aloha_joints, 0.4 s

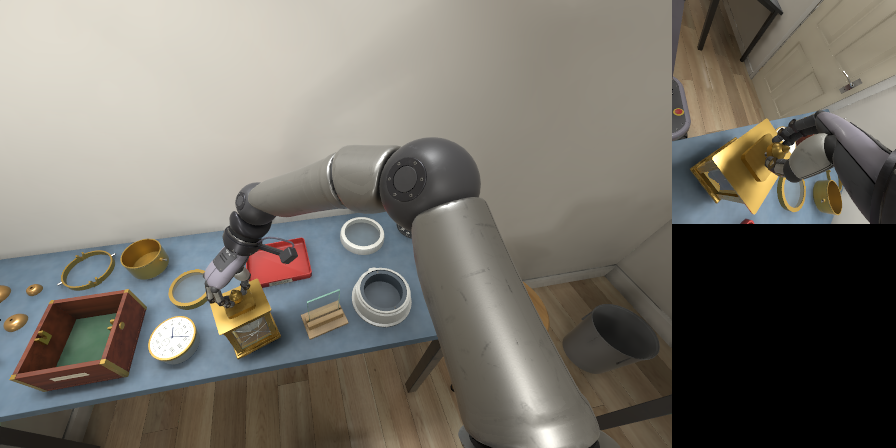R joints 119 0 41 80 2 -49 -96, 438 126 182, 0 0 -100, -49 87 -1, 17, tips 13 23 104, 20 52 105, 6 53 105, -9 36 47. Torso joints 820. Base. Camera 129 -15 692, 66 -12 -74, -18 -98 0
[2.073, -0.005, 0.723, 1.403, 0.027, -0.859, -1.674, 0.21, 0.013, 0.023, 0.104, 0.020, 0.052, 0.105, 0.006, 0.053, 0.105, -0.009, 0.036, 0.047, 0.820, 0.000, 0.000, 0.000]

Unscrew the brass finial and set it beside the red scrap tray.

[2.100, 0.016, 0.724, 1.392, 0.026, -0.905, -1.669, 0.02, 0.014, 0.033, 0.101, 0.019, 0.046, 0.104, 0.005, 0.049, 0.102, -0.009, 0.035, 0.048, 0.820, 0.000, 0.000, 0.000]
